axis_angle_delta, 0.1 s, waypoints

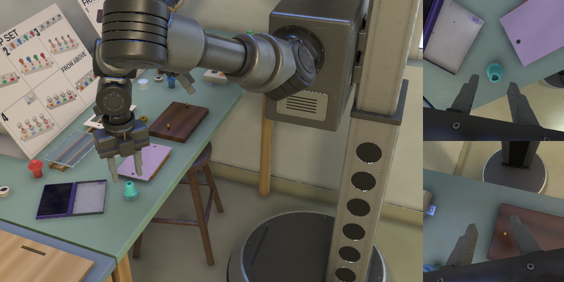R 403 16 88, -45 -22 -86, -43 90 0, 50. L 381 422 72, 0 0 -100, -68 -73 0, 44. Base. Camera -150 1173 781, 32 -75 -57, -93 -37 -3

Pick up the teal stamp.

right position: -1.4 1.8 -0.7; rotation: -0.03 0.20 -0.98 38.5
left position: 0.0 -0.1 0.0; rotation: 0.69 0.70 0.20 0.1
base: 0.0 0.0 0.0
